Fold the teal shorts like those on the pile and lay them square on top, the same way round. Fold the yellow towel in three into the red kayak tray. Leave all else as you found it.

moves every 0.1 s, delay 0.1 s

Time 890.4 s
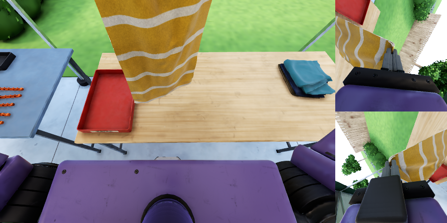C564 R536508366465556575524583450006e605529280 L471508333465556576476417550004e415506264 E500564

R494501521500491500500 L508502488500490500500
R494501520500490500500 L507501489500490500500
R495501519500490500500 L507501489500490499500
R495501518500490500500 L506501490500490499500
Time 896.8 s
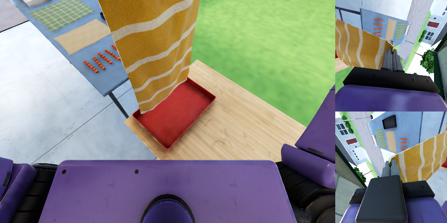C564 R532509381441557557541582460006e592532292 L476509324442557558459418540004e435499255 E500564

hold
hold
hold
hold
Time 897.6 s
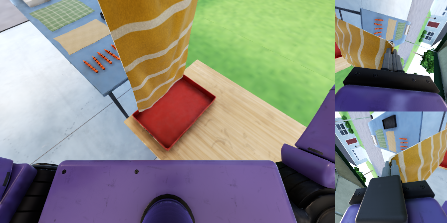C564 R532509381441557557541582460006e592532292 L476509324442557558459418540004e435499255 E500564

hold
hold
hold
hold
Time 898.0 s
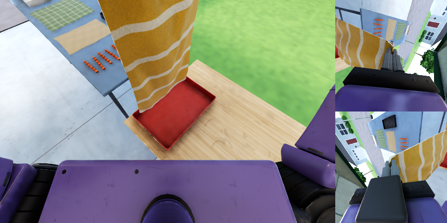C564 R532509381441557557541582460006e592532292 L476509324442557558459418540004e435499255 E500564

hold
hold
hold
hold
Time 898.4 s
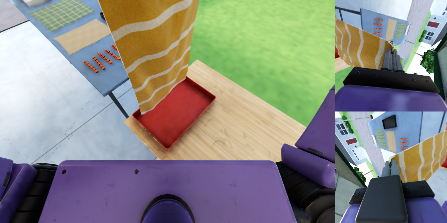C564 R532509381441557557541582460006e592532292 L476509324442557558459418540004e435499255 E500564

hold
hold
hold
hold
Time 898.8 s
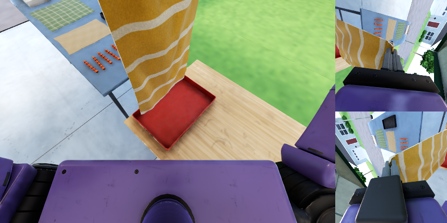C564 R532509381441557557541582460006e592532292 L476509324442557558459418540004e435499255 E500564

hold
hold
hold
hold
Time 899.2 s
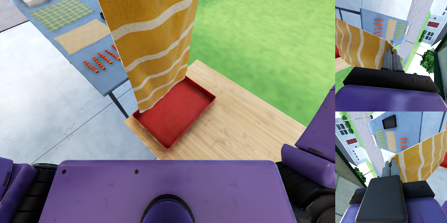C564 R532509381441557557541582460006e592532292 L476509324442557558459418540004e435499255 E500564

hold
hold
hold
hold
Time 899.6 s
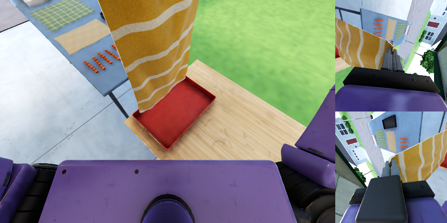C564 R532509381441557557541582460006e592532292 L476509324442557558459418540004e435499255 E500564

hold
hold
hold
hold
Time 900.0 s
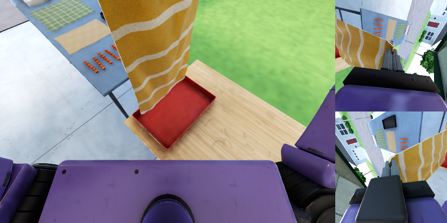C564 R532509381441557557541582460006e592532292 L476509324442557558459418540004e435499255 E500564

hold
hold
hold
hold
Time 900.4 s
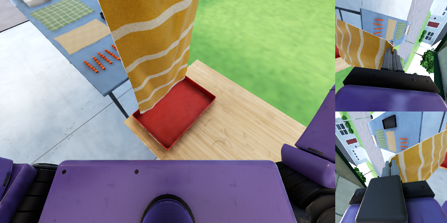C564 R532509381441557557541582460006e592532292 L476509324442557558459418540004e435499255 E500564

hold
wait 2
R499501501 L499502501
R498504503 L498504503
R495507507500500499500 L496507507499500499500
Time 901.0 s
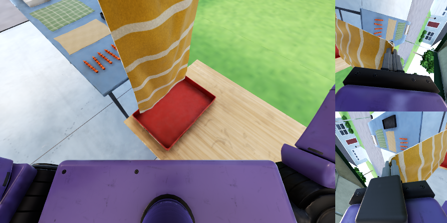C564 R532509381441557557541582460006e592532292 L476509324442557558459418540004e435499255 E500564

R493511510 L494510510
R492514513499500499500 L492514512
R492516513 L491516513500499499500
R493516511 L492517511499499499500
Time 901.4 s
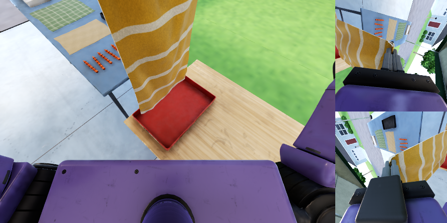C564 R530512384442558557541582460006e590532293 L474512327442558558459418541004e433499258 E500564

R494516508500500499500 L494517509
R496516505 L496516505
R498516503499500499500 L498516503499500499500
R498516502499500499500 L498516501499500498500e492503507
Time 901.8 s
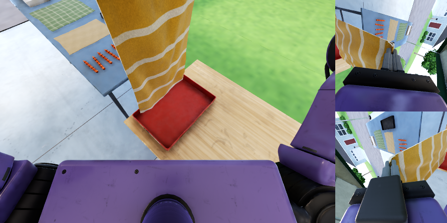C564 R528517387442559557542581459006e590534295 L472517330442559557458419541004e431500260 E500564

R498517501 L499516501e493504507
R499517501499500499500 L499517501499500498500e493503507
R499517500499500499500 L499518501e494503505
R500517500498500499500 L499518500499499498500e495502505
